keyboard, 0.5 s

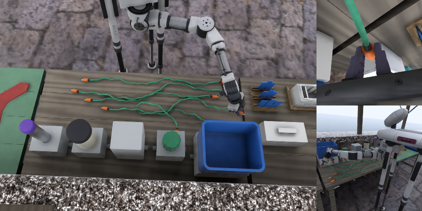R 482 1225 491, 45 86 -24, 48 -1 88, 18. Base. Camera 2139, 1 92 40, 100 -2 0

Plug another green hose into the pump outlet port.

> a108 r42 s11 e16 x18
